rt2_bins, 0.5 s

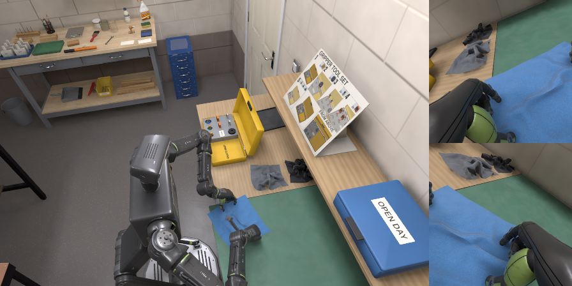R 419 -85 15, -8 21 -97, 94 34 -1, 40, tips 15 9 124, 15 84 126, 7 43 74, -10 40 66, -21 39 60. L 357 96 15, 8 -21 -97, -94 -33 0, 39, tips 15 -10 124, 15 -84 125, 6 -44 74, -10 -40 66, -21 -39 60. Base. Camera 207 -699 1397, 8 68 -73, 98 -18 -6

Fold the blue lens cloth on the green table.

0 132 129 128 128 128 128 213 129 143 126 129 116 126 128 129 126 128 128 126 129 128 126 132 129 128 128 128 128 210 129 115 127 129 141 127 128 128 126 128 128 126 128 128 126 128 128 128
